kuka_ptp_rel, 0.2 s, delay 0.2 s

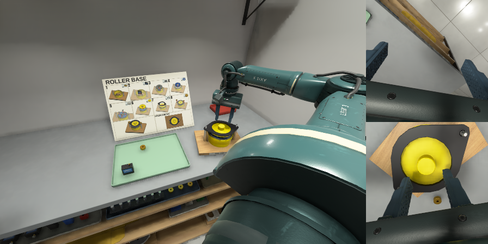R joints 62 100 -64 94 -86 89 -112, 318 -586 137, 0 -1 -100, 96 29 0, 46. L joints 104 25 -70 89 -77 115 -111, 442 99 324, 0 0 -100, 0 100 0, 110. Torso joints 350. Base. Head -48 35. Camera 88 -65 495, 55 -61 -57, -74 -67 0

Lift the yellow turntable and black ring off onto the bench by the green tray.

; hold
